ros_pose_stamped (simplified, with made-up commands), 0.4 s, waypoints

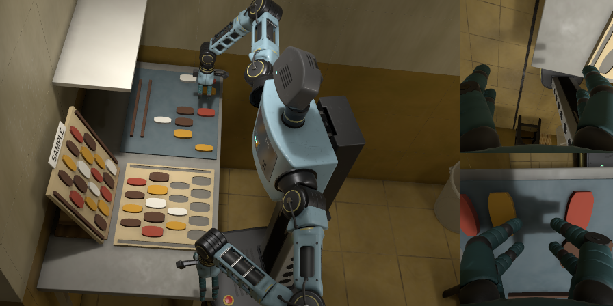R 173 -568 62, 0 1 -100, 22 98 1, 34, tips 19 -25 131, 19 25 131, -19 25 131, -19 -25 131. L 322 270 172, 0 0 -100, 0 -100 0, 112, tips 19 66 131, 19 -66 131, -19 -66 131, -19 66 131. Base. Camera 524 830 1628, -20 -55 -81, -97 20 11
right_pose: {position: {x: 0.1735, y: -0.5684, z: 0.0625}, orientation: {x: -0.110, y: -0.994, z: -0.004, w: 0.002}}
right_gripper: {position: 0.0340}
right_thumb: {thumb_x: 0.0187, thumb_y: -0.0249, thumb_z: 0.1312}
right_index: {index_x: 0.0186, index_y: 0.0253, index_z: 0.1310}
right_middle: {middle_x: -0.0186, middle_y: 0.0253, middle_z: 0.1310}
right_ring: {ring_x: -0.0186, ring_y: -0.0255, ring_z: 0.1309}
left_pose: {position: {x: 0.3219, y: 0.2704, z: 0.1717}, orientation: {x: 1.000, y: 0.000, z: 0.002, w: 0.000}}
left_gripper: {position: 0.1117}
left_thumb: {thumb_x: 0.0186, thumb_y: 0.0661, thumb_z: 0.1311}
left_index: {index_x: 0.0186, index_y: -0.0661, index_z: 0.1310}
left_middle: {middle_x: -0.0186, middle_y: -0.0661, middle_z: 0.1310}
left_ring: {ring_x: -0.0186, ring_y: 0.0661, ring_z: 0.1310}
base: {forward: 0.0000, left: 0.0000, turn_left: 0.000}

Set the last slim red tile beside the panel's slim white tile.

right_pose: {position: {x: 0.1379, y: -0.6659, z: 0.0534}, orientation: {x: -0.109, y: -0.994, z: -0.001, w: 0.001}}
right_gripper: {position: 0.0336}
right_index: {index_x: 0.0186, index_y: 0.0246, index_z: 0.1310}
right_middle: {middle_x: -0.0186, middle_y: 0.0249, middle_z: 0.1309}
left_pose: {position: {x: 0.3217, y: 0.2702, z: 0.1716}, orientation: {x: 1.000, y: 0.000, z: 0.002, w: 0.000}}
base: {forward: -0.0001, left: -0.0002, turn_left: 0.000}
